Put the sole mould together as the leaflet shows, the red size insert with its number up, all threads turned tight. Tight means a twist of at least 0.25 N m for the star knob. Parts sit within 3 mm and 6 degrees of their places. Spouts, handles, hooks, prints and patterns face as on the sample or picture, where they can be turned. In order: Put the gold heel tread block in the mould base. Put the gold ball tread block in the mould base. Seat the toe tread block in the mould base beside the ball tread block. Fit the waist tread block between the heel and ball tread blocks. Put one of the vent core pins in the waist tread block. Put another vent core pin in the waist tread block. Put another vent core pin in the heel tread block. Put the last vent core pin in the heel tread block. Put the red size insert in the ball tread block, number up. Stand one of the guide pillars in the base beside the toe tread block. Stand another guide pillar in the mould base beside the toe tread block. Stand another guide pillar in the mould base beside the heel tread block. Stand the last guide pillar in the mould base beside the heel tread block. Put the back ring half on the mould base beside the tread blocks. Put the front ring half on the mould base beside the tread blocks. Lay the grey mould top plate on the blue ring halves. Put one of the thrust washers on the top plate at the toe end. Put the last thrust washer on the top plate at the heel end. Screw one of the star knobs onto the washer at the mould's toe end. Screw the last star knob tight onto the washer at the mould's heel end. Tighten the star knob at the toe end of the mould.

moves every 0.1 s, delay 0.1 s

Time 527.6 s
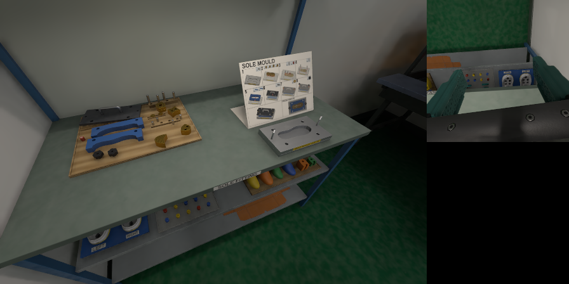C544 R455560233500600500412500453094e494513161 E472544

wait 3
R498501500499500501500
R497502501499501502500
R496502502499501503500e498505500
R495502502499501503500e497506501
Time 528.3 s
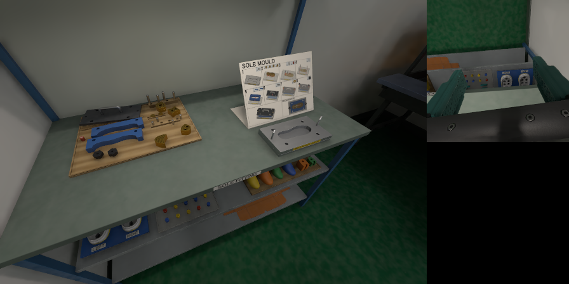C544 R454561233498600499412498453094e494513161 E472544

R494503502498501504500e496507502
R493503502498501505500e495507504
R491503503498502506500e496507502
R490503504498502507500e495507504
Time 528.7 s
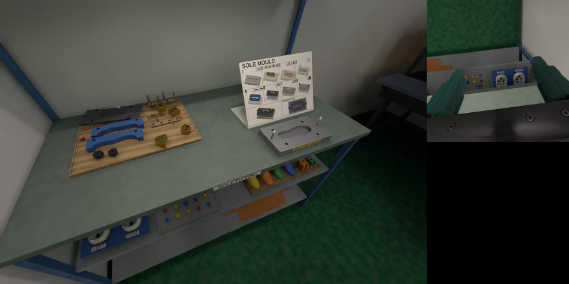C544 R451562234492600497411491455094e492516162 E472544

R489504504498501507500e494509505
R488504505498501508500e494512504
R486503505498502509500e493510507
R485502507498502510500e493510507
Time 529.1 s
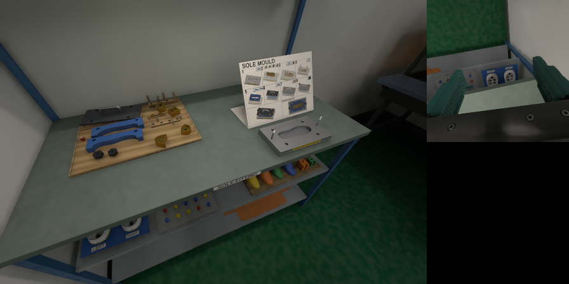C544 R446564236480598494412480457094e490520164 E472544

R483502508498501511500e492513508
R482501508498500512500e492514508
R482499509498500512500e491514510
R481498510498500513500e491515511
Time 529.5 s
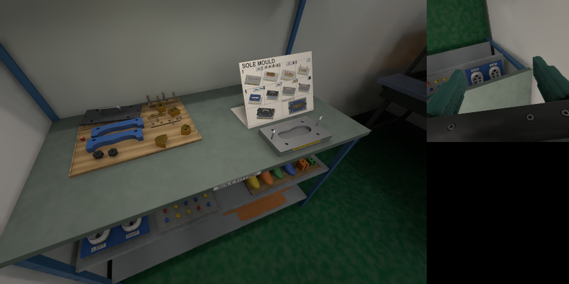C544 R439565239465593491416464459094e486525167 E472544

R480497511499500514500e491516510
R480495512499499514500
R479492513500499515500
R479492513501498516500
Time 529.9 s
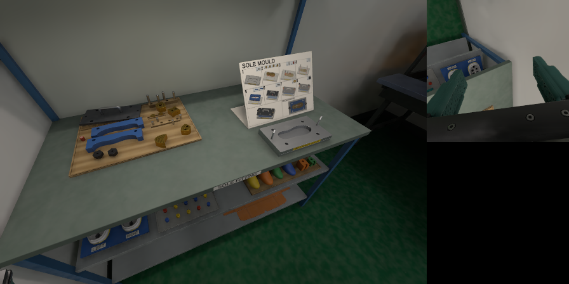C544 R430563244447584489425447459094e483530172 E472544

R480489513501497516500
R480486513502497516500
R481484513503496517500
R482483512503495517500
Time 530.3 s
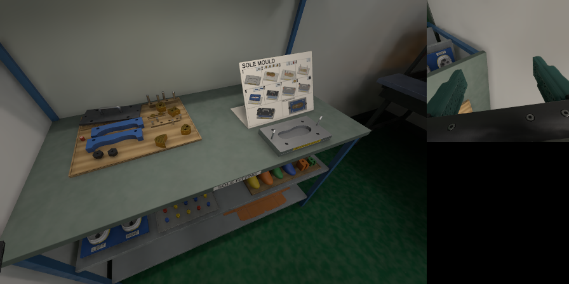C544 R421558250429569488442432455094e480529176 E472544

R484481511504494517500
R486479509505493518500
R488478508506492518500
R490477506507491517500
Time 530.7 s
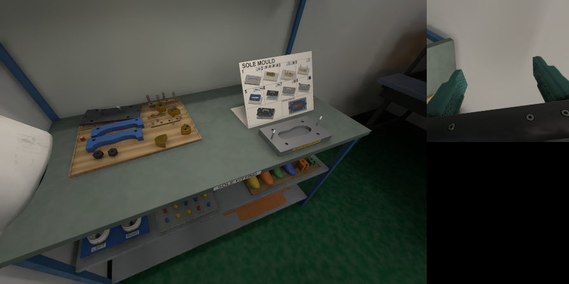C544 R414549254415549484466423446094e477528181 E472544

R493476504508490517500
R500499500500500500500
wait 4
R501501503502500499500
R502504507504499498500
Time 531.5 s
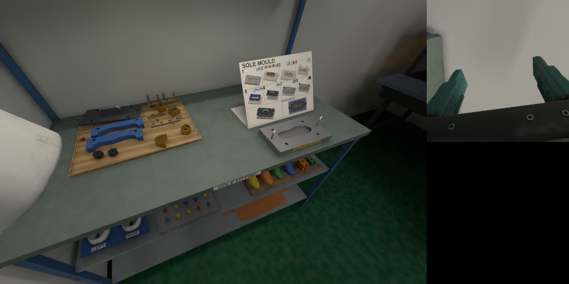C544 R413548254413546483471423443094e477528182 E472544

R504509512507499496500
R506513518510499494500
R500499499500500500500
hold
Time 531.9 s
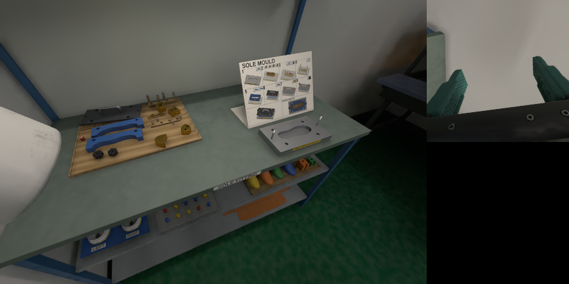C544 R413549255414548483470426440094e476529183 E472544

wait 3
R501504496
R501509492501500500500
R501513490502500499500
R502514490503499498500
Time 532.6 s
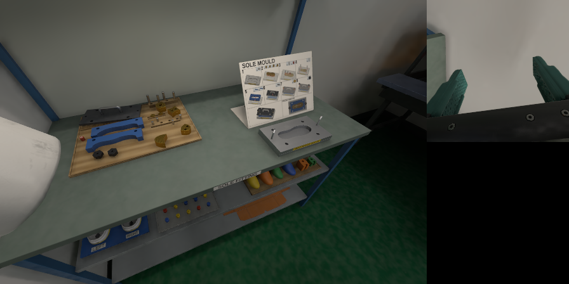C544 R413550253414548483470426440094e477531181 E472544

R502516491504499498500
R502518491505499497500
R503520492506499496500
R503521493507499496500e508516491
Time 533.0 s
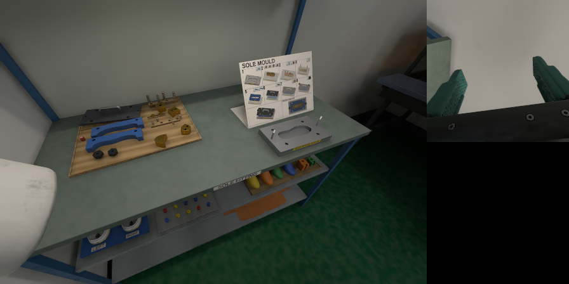C544 R414559248416553485468431434094e481539175 E472544

R504524495509499495500e509519491
R505526497511498493500e509523492
R506526501512498493500
R506525504513498493500
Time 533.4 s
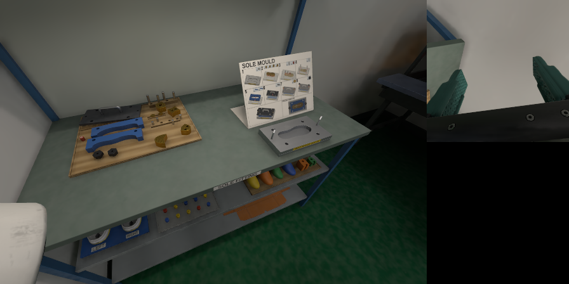C544 R415568247421560491465442426094e484546173 E472544

R506524507513498492500
R506522509513498492500
R506520511513497492500
R506519513513497493500
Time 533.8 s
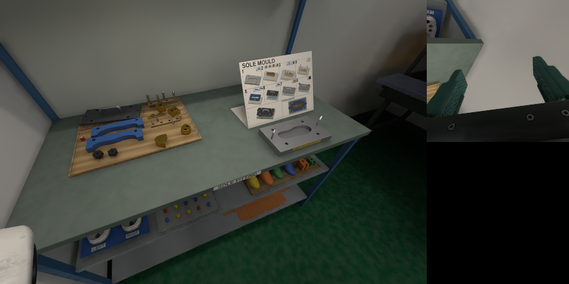C544 R418578249428569501462462416094e487557172 E472544

R506518516513498493500e504518506
R506516517512498493500
R506514517512498493500
R506513518512498493500
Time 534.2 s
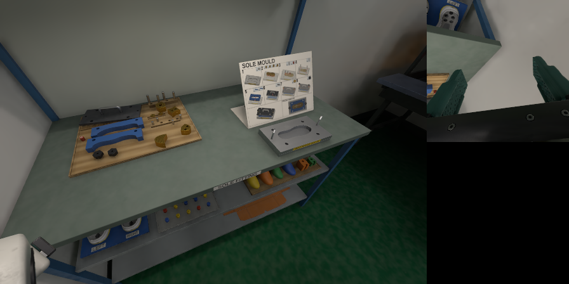C544 R420586256436576512463483409094e489565175 E472544

R504510515510499494500
R503507511507499496500
R503504507504499497500
R502502505502500499500
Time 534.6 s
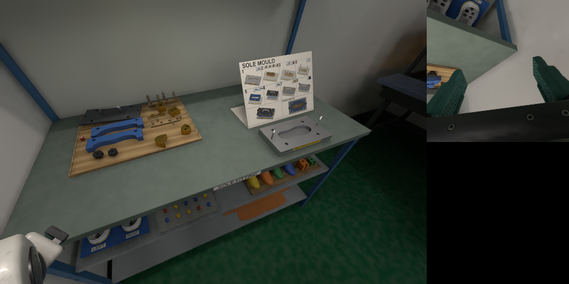C544 R422591262442578522464499407094e490572179 E472544

R500501502501500500500
hold
hold
hold
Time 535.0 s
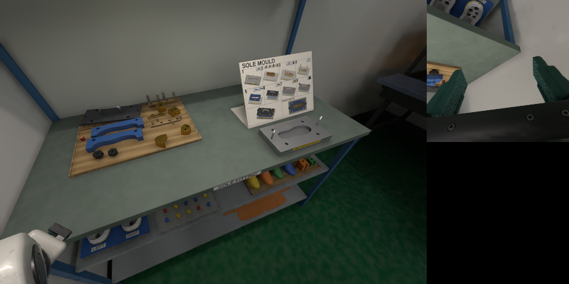C544 R423591263443579523464502407094e490573179 E472544

E506501
E524504
E551510
E581516
E609521
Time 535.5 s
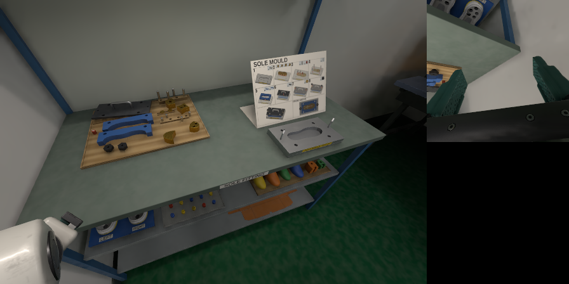C546 R428591274446579531452502412094e484573182 E479546

E633525
E650528
E659530
E659530
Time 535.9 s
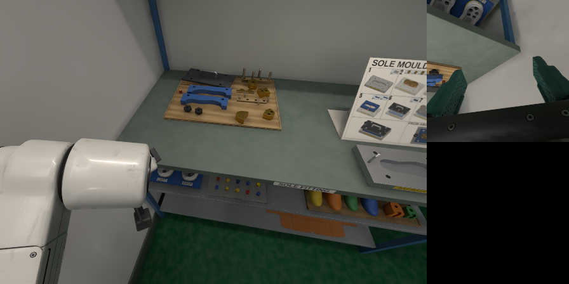C551 R459589305467579553416502446094e464571197 E508551

E652529
E637526
E614522
E586516
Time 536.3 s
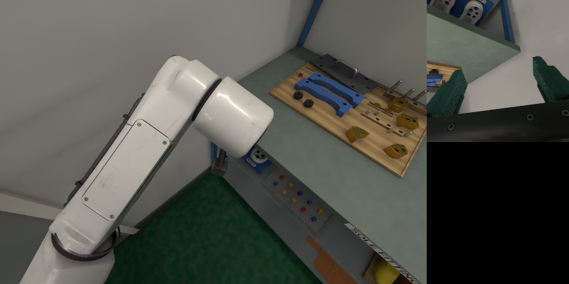C558 R517586317508579561401502510094e453568231 E547559

E554510
hold
hold
hold
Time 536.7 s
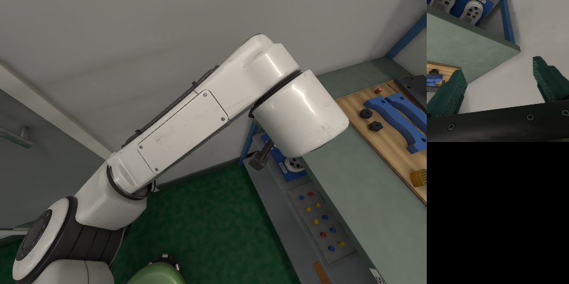C562 R542585310526579556408502540094e455567246 E564562

hold
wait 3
E492498
E472495
E445489
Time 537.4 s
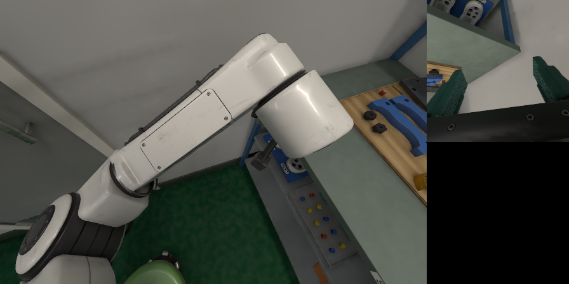C562 R543585310526579556408502540094e455567247 E565562

E415483
E388478
E366473
E350470
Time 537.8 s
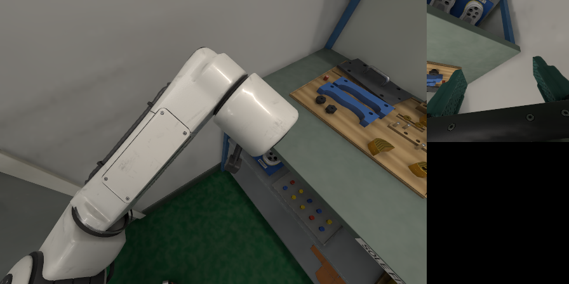C558 R516586318507579562400502509094e453568230 E546558

E340468
E337468
E342468
E355471
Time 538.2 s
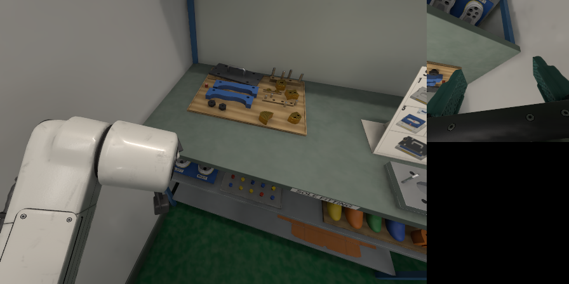C550 R458589304466579552417502444094e465571196 E507550

E374475
E399480
E428486
hold
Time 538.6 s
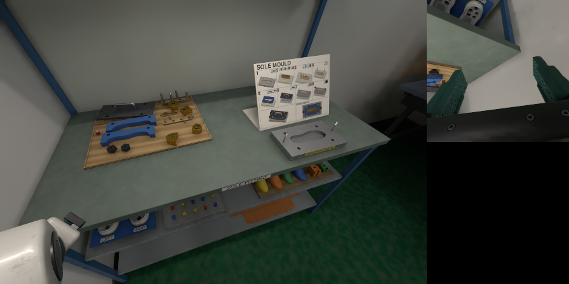C543 R422592262442579522466502406094e491574179 E471543

hold
hold
hold
hold
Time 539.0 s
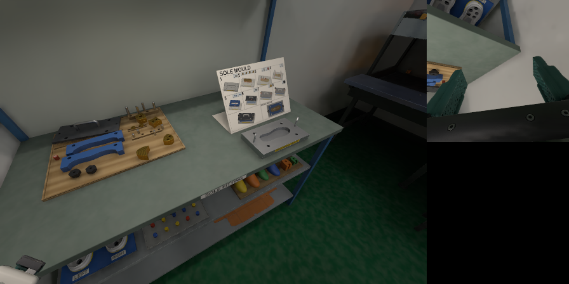C542 R419592253440579516476502403094e496574178 E465542

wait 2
R501501503502500499500
R502503507504499498500
R502506513507499497500
R502508518510499496500
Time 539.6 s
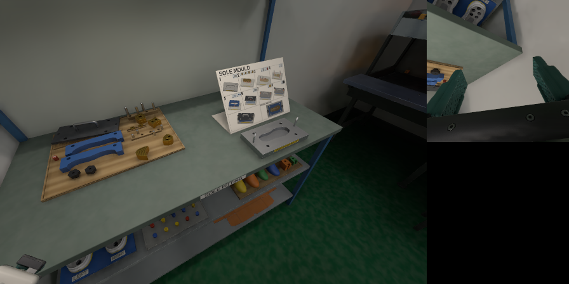C542 R419593255441579518476505403094e496575178 E465542

R503509522512498495500
R503509525513497494500
R503509527513498494500e501514514
R503509528513498494500e501514514
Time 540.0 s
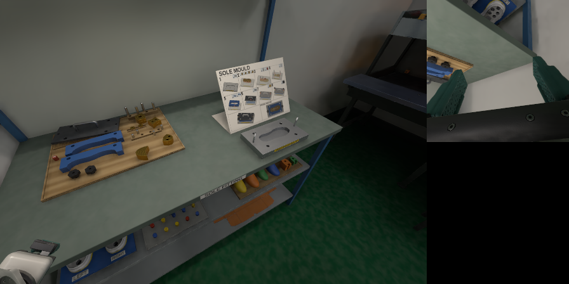C542 R420597264446579530480523405094e496582184 E465542

R503507529514498494500e501515515
R503506530514498494500
R503505530514498495500
R502504532514497495500
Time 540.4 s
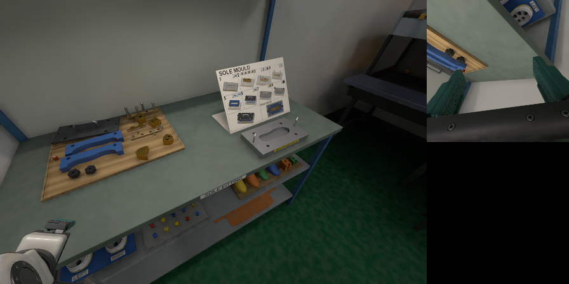C542 R421600276453576544486543411094e497588190 E465542

R502503533514497494500
R502503533513498494500
R503502534513498494500e501509518
R502500535514498494500e501508518
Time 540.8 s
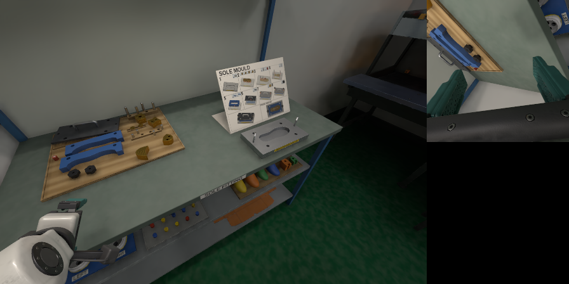C542 R422602290457570557494561421094e497594199 E465542

R502499536514498495500e501509520
R502499536514498495500e501510521
R502498537514498494500e500509521
R502497537513498494500e500507521
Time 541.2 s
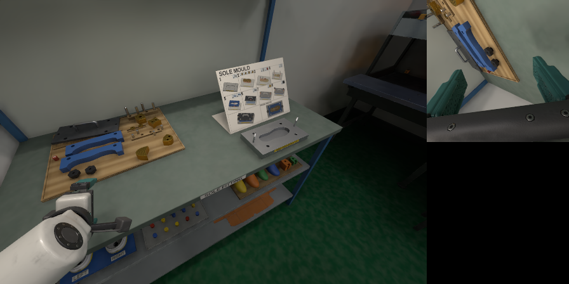C542 R423602306461560570502576435094e497598208 E465542

R502497534512498495500e500505520
R501497529510498496500
R500497520507498498500
R501498512504499499500
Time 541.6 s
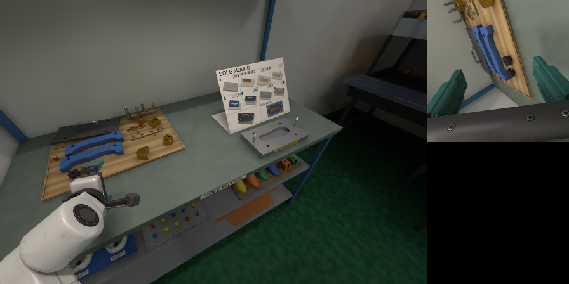C542 R424601320463550578510586450094e497600216 E465542

R500499505
R500499502501500500500
hold
hold
